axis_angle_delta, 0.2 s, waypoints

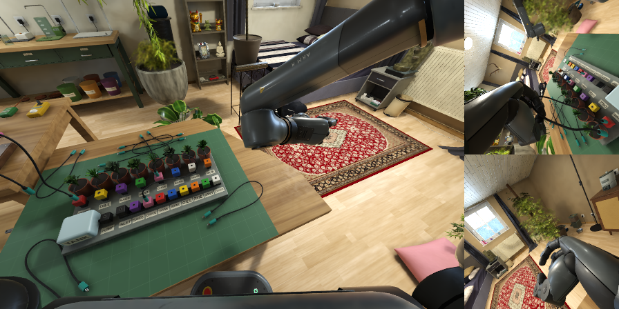R 501 -245 264, 83 -43 -35, -47 -88 -1, 5, tips 17 31 107, 25 62 109, 6 44 75, -13 40 66. L 375 509 310, 44 8 -89, -38 92 -11, 0, tips 16 -42 107, 24 -49 109, 6 -45 63, -14 -43 56. Base. Head -1 47. Camera 129 -2 526, 68 -2 -74, -3 -100 0

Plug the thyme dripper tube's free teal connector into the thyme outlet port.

right position: 0.0 0.0 0.0; gripper: 0.5; thumb: -0.1 0.0 0.0; index: 0.0 0.0 0.0; middle: 0.0 0.0 0.0; ring: 0.0 0.0 0.0
left position: 0.0 0.0 0.0; thumb: 0.3 -1.0 -0.5; index: -0.1 1.0 -0.6; middle: 0.0 0.0 0.0; ring: 0.0 0.1 0.1
base: 0.0 0.0 0.0
